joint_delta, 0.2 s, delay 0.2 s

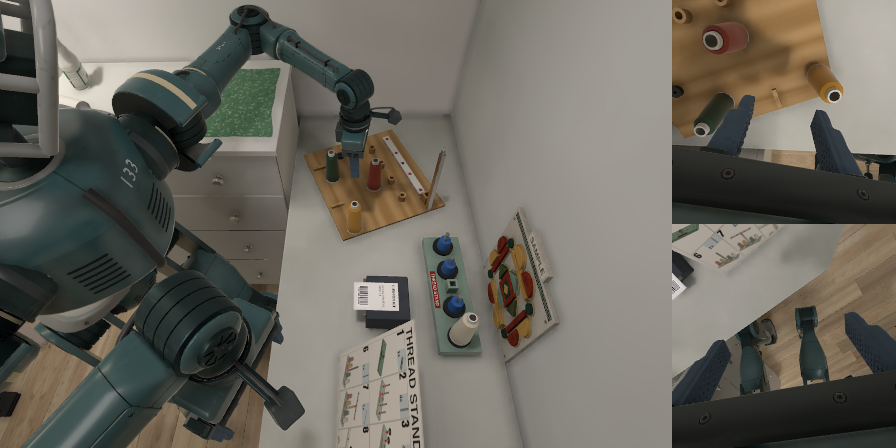R joints 111 32 -86 105 -69 100 -105, 399 -99 374, 0 0 -100, 0 -100 0, 110. L joints 88 99 -93 119 87 -84 33, 315 457 192, 4 1 -100, 23 -97 0, 55. Torso joints 279. Base. Camera 553 -143 858, -26 51 -82, 91 41 -4

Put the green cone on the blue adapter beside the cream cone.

R502500499500501500500500 L519656444504489519370500 B500500500
